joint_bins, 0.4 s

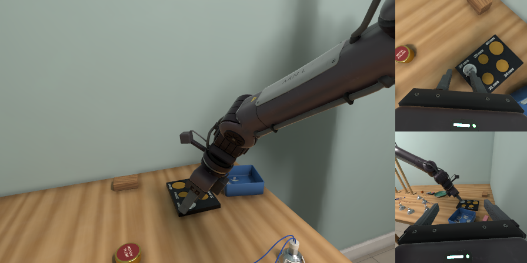R joints 27 46 -78 89 4 32 -141, 434 -4 193, 31 95 -10, 95 -31 -2, 110. L joints 19 48 -54 81 -18 -40 -98, 511 324 38, 47 13 -87, 15 -99 -6, 44. Torso joints 916. Camera 208 722 392, 54 -78 -33, -82 -57 -1

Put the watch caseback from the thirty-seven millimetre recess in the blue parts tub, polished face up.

128 128 128 128 128 128 128 255 129 126 127 123 130 131 126 102 128
